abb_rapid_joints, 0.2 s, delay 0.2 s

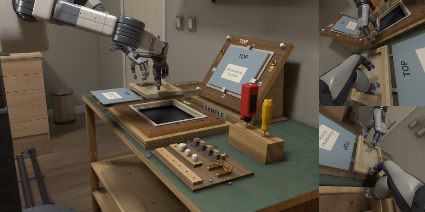R joints 71 36 -94 82 89 -35 -26, 609 -91 104, 9 0 -100, 42 91 4, 46, tips 15 16 124, 24 77 125, 6 78 125, -10 40 66, -21 39 60. L joints 101 25 -147 83 -163 -11 -102, 605 123 101, 10 -3 -99, -44 90 -7, 47, tips 15 -16 125, 24 -78 125, 6 -78 125, -10 -40 66, -21 -39 59. Torso joints 820. Base. Camera -77 -1485 493, 42 85 -30, 90 -44 0
T_ROB_R: MoveAbsJ [71.5,36.0,-93.5,81.8,89.2,-35.3,-26.1], vmax, fine, tool0;
T_ROB_R: g_MoveTo 46.3;
T_ROB_R: Set_thumb [14.7,16.3,124.2];
T_ROB_R: Set_index [23.9,77.4,125.3];
T_ROB_R: Set_middle [6.0,77.9,125.1];
T_ROB_R: Set_ring [-9.8,40.3,65.9];
T_ROB_R: Set_little [-21.4,39.2,59.7];
T_ROB_L: MoveAbsJ [101.1,25.2,-146.8,83.3,-163.2,-11.1,-102.5], vmax, fine, tool0;
T_ROB_L: g_MoveTo 46.7;
T_ROB_L: Set_thumb [15.3,-15.9,124.7];
T_ROB_L: Set_index [24.0,-77.6,125.4];
T_ROB_L: Set_middle [6.5,-77.6,125.3];
T_ROB_L: Set_ring [-10.1,-40.4,66.1];
T_ROB_L: Set_little [-21.2,-39.4,59.3];
Set_torso [820.3];
Set_base [0.0,0.0,0.0];

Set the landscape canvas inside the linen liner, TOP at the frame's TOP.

T_ROB_R: MoveAbsJ [71.3,36.4,-93.3,81.8,89.6,-35.2,-26.7], vmax, fine, tool0;
T_ROB_R: g_MoveTo 46.7;
T_ROB_R: Set_thumb [14.9,16.8,124.2];
T_ROB_R: Set_middle [6.0,78.0,125.1];
T_ROB_R: Set_ring [-9.8,40.5,65.4];
T_ROB_R: Set_little [-21.3,39.2,59.8];
T_ROB_L: MoveAbsJ [101.3,24.7,-147.0,83.6,-163.2,-10.4,-102.3], vmax, fine, tool0;
T_ROB_L: g_MoveTo 47.0;
T_ROB_L: Set_thumb [15.4,-15.7,124.7];
T_ROB_L: Set_index [24.0,-76.9,125.4];
T_ROB_L: Set_middle [6.4,-76.9,125.3];
T_ROB_L: Set_ring [-10.2,-40.0,65.6];
T_ROB_L: Set_little [-21.6,-39.3,58.7];
Set_base [0.1,58.2,0.0];
